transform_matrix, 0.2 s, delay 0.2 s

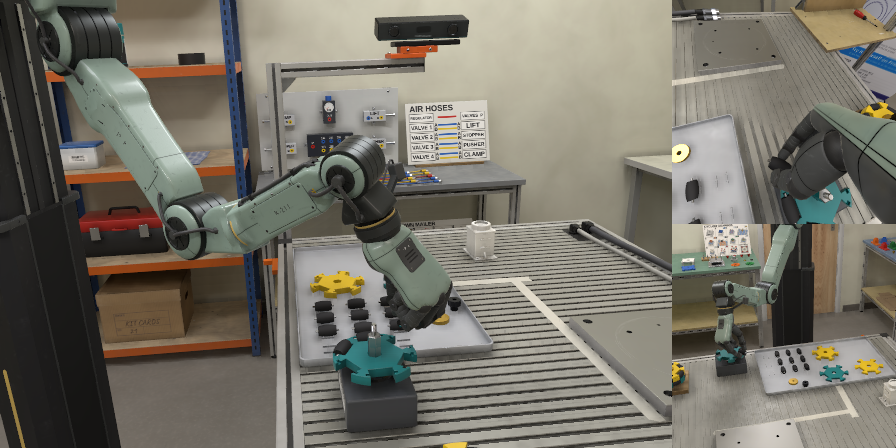R 673 -205 124, -17 45 -88, 81 -44 -38, 7, tips 19 38 148, 21 73 150, 8 54 76, -13 52 68. Base. Camera 687 -980 517, -15 94 -30, 99 14 -4
matrix: 0.558 0.813 -0.167 0.673 0.778 -0.443 0.445 -0.205 0.288 -0.379 -0.880 0.124; gripper: 0.007; thumb: 0.019 0.038 0.148; index: 0.021 0.073 0.150; middle: 0.008 0.054 0.076; ring: -0.013 0.052 0.068
base: 0.000 0.000 0.000

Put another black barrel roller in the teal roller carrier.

matrix: 0.409 0.850 -0.332 0.678 0.860 -0.237 0.452 -0.250 0.305 -0.471 -0.828 0.128; gripper: 0.000; thumb: 0.020 0.049 0.145; index: 0.023 0.063 0.146
